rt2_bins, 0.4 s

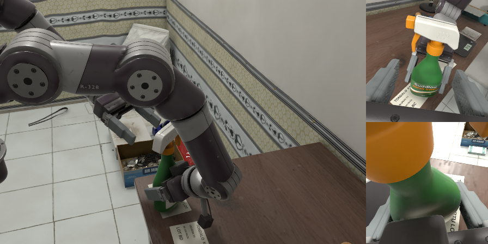R 374 -399 61, 27 74 -61, 94 -35 0, 83. L 397 -328 191, -14 -92 -38, -99 15 0, 80. Camera -202 -747 681, 74 39 -54, 47 -88 1

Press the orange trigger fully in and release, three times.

0 137 113 141 128 128 101 57 131 147 136 128 128 128 38
